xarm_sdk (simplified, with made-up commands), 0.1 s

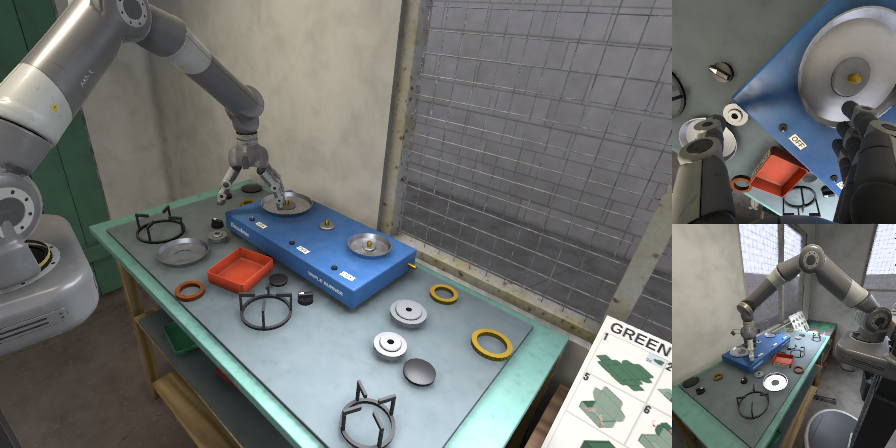R 632 288 999, 2 0 -100, 80 -60 2, 152, tips 0 -92 176, 30 85 178, 0 85 178, -30 85 178. Base. Camera 125 -688 1515, 57 66 -48, 77 -63 5
arm.set_servo_cartesian([632.0, 288.0, 999.0, 179.0, -0.5, 53.2])
arm.set_gripper_position(850)
arm.move_thumb(0.0, -92.2, 175.9)
arm.move_index(30.3, 84.6, 178.1)
arm.move_middle(0.0, 85.1, 178.2)
arm.move_ring(-30.3, 85.3, 178.1)
base.move(0.0, 0.0, 0.0)

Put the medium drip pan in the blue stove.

arm.set_servo_cartesian([577.3, 291.8, 997.7, 179.2, -0.1, 53.2])
arm.move_thumb(0.0, -92.2, 175.5)
arm.move_index(30.3, 83.5, 178.6)
arm.move_middle(0.0, 84.3, 178.5)
arm.move_ring(-30.3, 84.1, 178.7)
base.move(-0.2, 0.0, 0.0)
